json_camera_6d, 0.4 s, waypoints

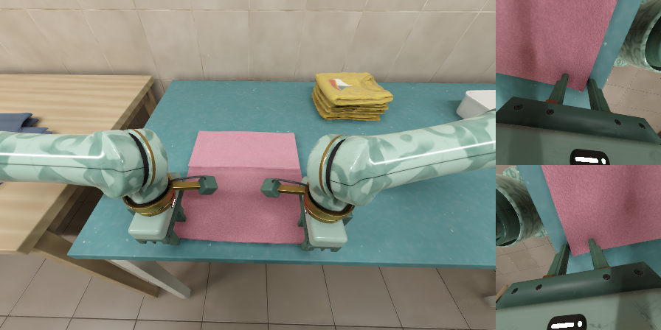R 116 139 390, -1 65 76, 4 -76 65, 38. L -145 130 397, 0 65 76, -3 76 -65, 38. Base. Head 0 49. Camera 399, 0 -66 -75
{"right": {"position": [0.116, 0.139, 0.390], "rotation": [-0.999, -0.037, 0.021, 0.042, -0.759, 0.650], "gripper": 0.038}, "left": {"position": [-0.145, 0.130, 0.397], "rotation": [1.000, 0.019, -0.023, -0.029, 0.761, -0.648], "gripper": 0.038}, "base": [0.000, 0.000, 0.000], "head": [-0.001, 0.851]}

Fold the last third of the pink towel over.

{"right": {"position": [0.116, 0.137, 0.394], "rotation": [-0.999, -0.036, 0.021, 0.041, -0.756, 0.653], "gripper": 0.026}, "left": {"position": [-0.145, 0.128, 0.402], "rotation": [0.999, 0.027, -0.026, -0.037, 0.760, -0.648], "gripper": 0.026}, "base": [0.000, 0.000, 0.000], "head": [-0.002, 0.851]}
